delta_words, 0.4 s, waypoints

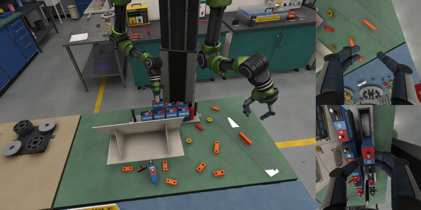R -55 718 792, 0 100 3, -8 -3 100, 19, tips 0 -17 144, 12 19 146, -12 20 146. L 388 593 533, 0 100 0, 82 0 -57, 39, tips 0 29 145, 12 -27 147, -12 -27 147. Base. Camera 859, -5 69 73, 100 7 0

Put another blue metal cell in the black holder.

R right 1 down 6 tipaway 0 close 15t500525488i500475489m500476489 L right 0 close 1t500500500i500499500m500500500 B500500500
